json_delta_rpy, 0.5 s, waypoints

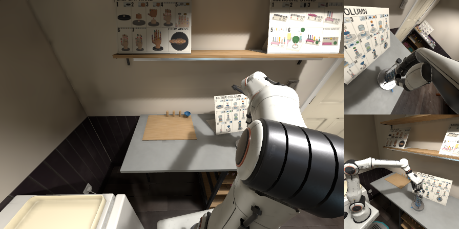R 459 -406 1124, -2 0 -100, 12 -99 0, 15, tips 21 48 177, 34 84 178, 9 85 178, -14 57 94, -30 55 85. Base. Camera 27 141 1553, 81 -14 -57, -17 -99 0

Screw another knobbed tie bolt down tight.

{"arm": {"position": {"x": -3.3, "y": -1.0, "z": 0.9}, "rotation": {"roll": -0.5, "pitch": -0.5, "yaw": 34.2}, "thumb": {"thumb_x": 0.2, "thumb_y": 0.6, "thumb_z": -0.4}, "index": {"index_x": -0.4, "index_y": -0.3, "index_z": -0.1}, "middle": {"middle_x": 0.3, "middle_y": -0.4, "middle_z": -0.6}, "ring": {"ring_x": -0.1, "ring_y": 0.9, "ring_z": 0.1}, "little": {"little_x": 0.4, "little_y": 0.0, "little_z": -0.5}}, "base": {"forward": 0.0, "left": 0.1, "turn_left": 0.0}}
